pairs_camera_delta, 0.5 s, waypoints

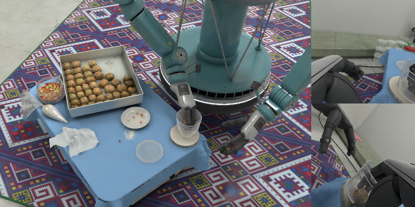R 108 64 1077, 5 86 51, 20 50 -85, 31, tips 15 24 124, 21 69 125, 4 70 125. L 222 107 1034, -74 32 59, 24 -69 68, 92, tips 15 7 124, 21 -100 125, 4 -100 125. Camera 851, 2 -70 -72

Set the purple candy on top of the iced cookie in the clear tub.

R: position x=+0 y=+4 z=+7 rotation rx=+0.0 ry=+0.0 rz=+0.1 grip=-15 thumb thumb_x=+0 thumb_y=+7 thumb_z=-1 index index_x=+0 index_y=-3 index_z=-1 middle middle_x=+0 middle_y=-3 middle_z=-1 | L: grip=-1 thumb thumb_x=+0 thumb_y=+0 thumb_z=+0 index index_x=+0 index_y=+0 index_z=+0 middle middle_x=+0 middle_y=+0 middle_z=+0
